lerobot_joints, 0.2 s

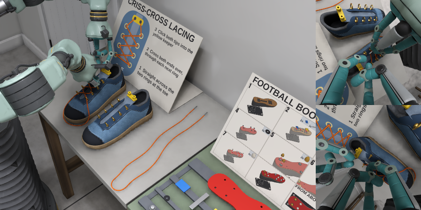R joints 123 22 -120 109 -99 41 43, 535 20 139, 38 46 -80, -68 -44 -58, 10, tips 0 24 111, 6 5 145, -4 5 145. L joints 105 22 -94 67 -86 104 -134, 558 53 165, -17 -42 -89, -81 -46 37, 21, tips 0 -28 102, 12 -7 147, -12 -6 147. Torso joints 203. Base. Camera 423 -1027 1000, 22 68 -70, 95 -31 0
{"right_j1.pos": 123.1, "right_j2.pos": 22.5, "right_j3.pos": -119.6, "right_j4.pos": 109.3, "right_j5.pos": -99.1, "right_j6.pos": 40.8, "right_j7.pos": 42.5, "right_grip.pos": 7, "right_thumb_x.pos": 0.0, "right_thumb_y.pos": 24.2, "right_thumb_z.pos": 110.6, "right_index_x.pos": 6.2, "right_index_y.pos": 5.3, "right_index_z.pos": 144.6, "right_middle_x.pos": -4.1, "right_middle_y.pos": 5.2, "right_middle_z.pos": 144.5, "left_j1.pos": 105.2, "left_j2.pos": 22.2, "left_j3.pos": -93.9, "left_j4.pos": 67.4, "left_j5.pos": -85.8, "left_j6.pos": 103.5, "left_j7.pos": -133.5, "left_grip.pos": 15, "left_thumb_x.pos": 0.0, "left_thumb_y.pos": -28.2, "left_thumb_z.pos": 102.1, "left_index_x.pos": 11.9, "left_index_y.pos": -6.8, "left_index_z.pos": 146.6, "left_middle_x.pos": -11.8, "left_middle_y.pos": -6.4, "left_middle_z.pos": 146.8, "t1.pos": 203.0, "forward.pos": 0.0, "left.pos": 0.0, "turn_left.pos": 0.0}

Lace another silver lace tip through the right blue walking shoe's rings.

{"right_j1.pos": 123.1, "right_j2.pos": 22.5, "right_j3.pos": -119.6, "right_j4.pos": 109.2, "right_j5.pos": -99.1, "right_j6.pos": 40.8, "right_j7.pos": 42.5, "right_grip.pos": 10, "right_thumb_x.pos": 0.0, "right_thumb_y.pos": 24.2, "right_thumb_z.pos": 110.7, "right_index_x.pos": -9.8, "right_index_y.pos": 1.5, "right_index_z.pos": 134.9, "right_middle_x.pos": 11.6, "right_middle_y.pos": 2.3, "right_middle_z.pos": 134.8, "left_j1.pos": 103.9, "left_j2.pos": 20.1, "left_j3.pos": -94.6, "left_j4.pos": 64.3, "left_j5.pos": -84.4, "left_j6.pos": 106.3, "left_j7.pos": -135.2, "left_grip.pos": 14, "left_thumb_x.pos": 0.0, "left_thumb_y.pos": -28.2, "left_thumb_z.pos": 102.3, "left_index_x.pos": 12.6, "left_index_y.pos": -6.7, "left_index_z.pos": 146.5, "left_middle_x.pos": -12.5, "left_middle_y.pos": -6.7, "left_middle_z.pos": 146.8, "t1.pos": 203.0, "forward.pos": 0.0, "left.pos": 0.2, "turn_left.pos": 0.0}
